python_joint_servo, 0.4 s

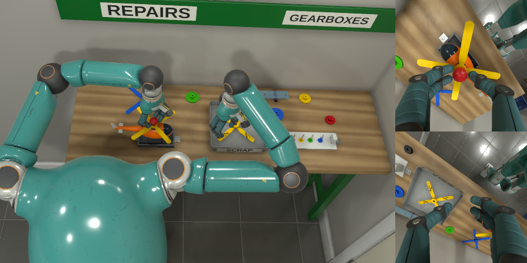R joints 136 132 -66 132 126 -114 -86, 263 -402 194, 0 0 -100, -54 84 0, 34, tips 0 -26 146, 12 25 147, -12 25 147. L joints 137 14 -66 87 -78 98 -123, 348 -172 121, 1 0 -100, -68 73 -1, 28, tips 0 22 145, 12 -22 146, -12 -24 147. Torso joints 323. Base. Camera -440 -170 1342, 51 -10 -85, -9 -99 7
right.servo_j([2.365, 2.303, -1.158, 2.295, 2.203, -1.982, -1.495])
right.gripper.move(0.034)
right.move_thumb(0.000, -0.026, 0.146)
right.move_index(0.012, 0.025, 0.147)
right.move_middle(-0.012, 0.025, 0.147)
left.servo_j([2.386, 0.250, -1.160, 1.520, -1.356, 1.715, -2.143])
left.gripper.move(0.028)
left.move_thumb(0.000, 0.022, 0.145)
left.move_index(0.012, -0.022, 0.146)
left.move_middle(-0.012, -0.024, 0.147)
torso.move(0.323)
base.move(0.000, 0.000, 0.000)

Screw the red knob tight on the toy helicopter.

right.servo_j([2.366, 2.303, -1.157, 2.295, 2.204, -1.983, -1.495])
right.move_thumb(0.000, -0.027, 0.146)
right.move_middle(-0.012, 0.026, 0.147)
left.servo_j([2.439, 0.264, -1.222, 1.505, -1.295, 1.655, -1.270])
left.gripper.move(0.034)
left.move_thumb(0.000, 0.025, 0.145)
left.move_index(0.012, -0.025, 0.146)
left.move_middle(-0.012, -0.025, 0.147)
